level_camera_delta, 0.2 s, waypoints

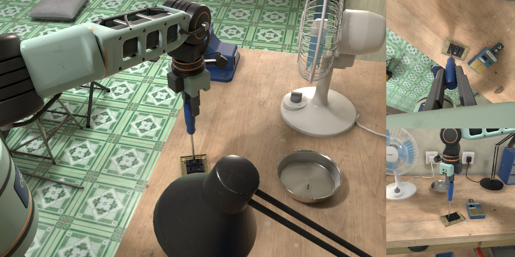R -35 593 671, 0 100 -1, 60 0 -80, 19. Camera 775, -4 69 72, 100 5 0

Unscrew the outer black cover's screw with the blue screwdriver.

R501505499500517500481
